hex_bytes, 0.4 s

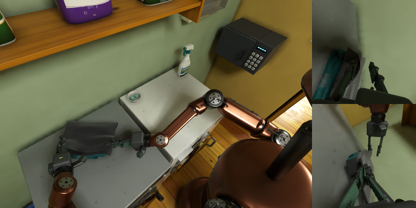R -185 763 304, -98 21 -3, -22 -97 9, 3. L -403 733 293, -44 38 81, 1 -90 43, 40. Camera 842, 5 80 60, 100 -7 0

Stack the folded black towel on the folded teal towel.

800800800800800800FFF92E7F688A7E48187ECB05
